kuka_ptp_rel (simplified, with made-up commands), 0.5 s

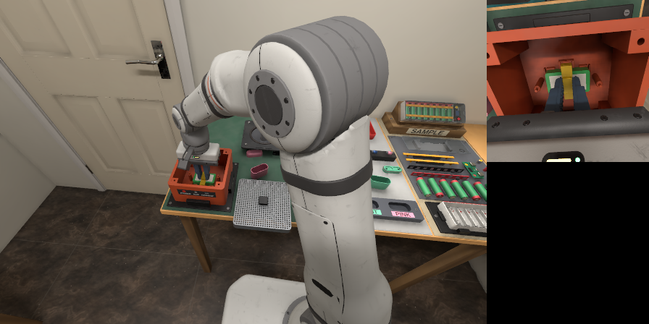R joints -45 22 109 0 50 43, 408 343 45, 0 0 -100, -3 100 0, 13. Torso joints 352. Base. Head 8 48. Camera 1 160 580, 66 9 -74, 14 -99 0

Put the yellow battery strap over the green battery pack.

PTP_REL {A1 0.03, A2 -0.62, A3 -0.04, A4 0.02, A5 0.59, A6 -0.05}
GRIP(31.8)
